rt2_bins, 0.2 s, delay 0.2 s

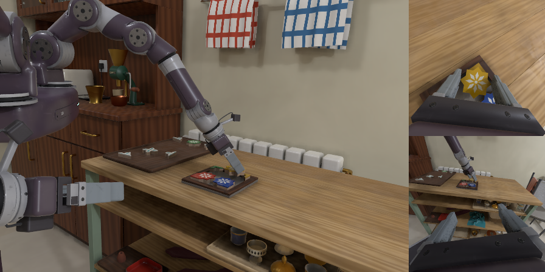R 247 -330 910, 70 66 -26, 71 -64 28, 94. L 630 96 809, 59 -3 -81, -6 -100 0, 69. Base. Camera 324 -826 1120, 20 95 -22, 98 -20 4

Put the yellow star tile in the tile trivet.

0 128 128 128 128 128 128 0 127 128 126 128 128 128 97 128 128 128
